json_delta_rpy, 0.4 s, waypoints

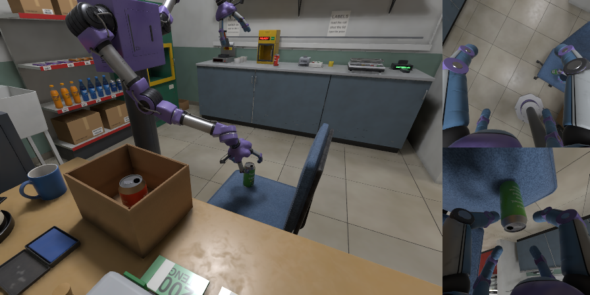R 678 -9 642, 31 50 -81, -7 86 50, 100, tips 0 -60 179, 60 0 179, 0 60 179, -60 0 178. L 466 414 1261, 41 15 -90, 84 -45 30, 195, tips 0 110 179, 110 0 179, 0 -110 179, -110 0 179. Camera 855 -1005 1283, -28 83 -48, 95 32 -1

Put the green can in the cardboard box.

{"right": {"position": {"x": 7.7, "y": 7.3, "z": -51.3}, "rotation": {"roll": -10.1, "pitch": -0.4, "yaw": 0.0}, "grip": 0.35, "thumb": {"thumb_x": 0.0, "thumb_y": 17.9, "thumb_z": 0.1}, "index": {"index_x": -17.1, "index_y": 0.0, "index_z": 0.0}, "middle": {"middle_x": 0.0, "middle_y": -17.1, "middle_z": 0.0}, "ring": {"ring_x": 15.4, "ring_y": 0.0, "ring_z": 0.0}}, "left": {"position": {"x": 0.4, "y": 0.0, "z": -0.2}, "rotation": {"roll": -0.1, "pitch": 0.0, "yaw": 0.0}}}
